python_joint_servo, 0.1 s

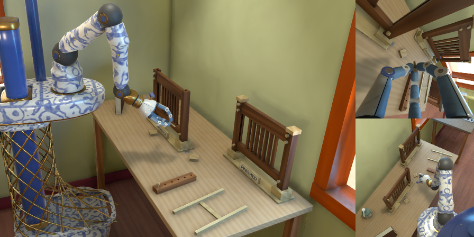R joints 51 47 9 137 -21 -56 40, 468 -256 885, 78 -25 -57, 11 -84 53, 6, tips 0 -10 146, 11 6 146, -9 5 146. Torso joints 591. Base. Camera 6 -1686 1635, 30 85 -44, 95 -32 4
arm.servo_j([0.898, 0.829, 0.164, 2.385, -0.371, -0.969, 0.702])
arm.gripper.move(0.006)
arm.move_thumb(0.000, -0.010, 0.146)
arm.move_index(0.011, 0.006, 0.146)
arm.move_middle(-0.009, 0.005, 0.146)
torso.move(0.591)
base.move(0.000, 0.000, 0.000)

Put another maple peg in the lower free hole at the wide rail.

arm.servo_j([0.970, 0.871, 0.188, 2.402, -0.551, -1.116, 0.727])
arm.gripper.move(0.005)
arm.move_thumb(0.000, 0.006, 0.136)
arm.move_index(-0.009, -0.006, 0.132)
arm.move_middle(0.012, -0.007, 0.131)
